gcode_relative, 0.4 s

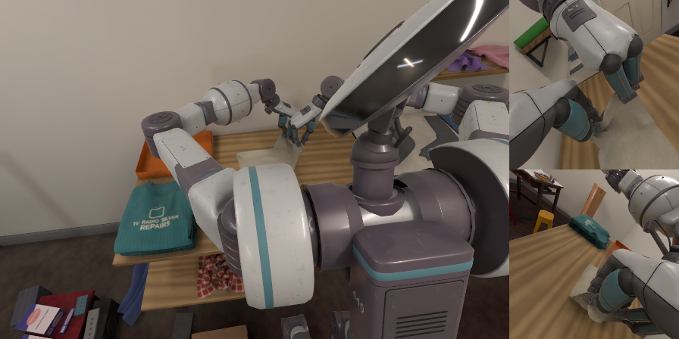R 665 -23 949, 0 4 -100, -11 99 5, 0, tips 21 44 153, 29 63 154, 8 63 156. L 766 4 922, 0 3 -100, -10 99 3, 0, tips 22 -49 153, 30 -66 155, 7 -61 153. Base. Camera -178 213 1660, 71 -3 -71, -11 -99 -6

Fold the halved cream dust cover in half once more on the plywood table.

T1 G91 G1 X0.0 Y23.7 Z-0.9 A-3.1 B-0.5 C0.0 S0.0
T2 G91 G1 X-0.2 Y22.6 Z6.8 A-3.3 B-0.1 C0.0 S0.0
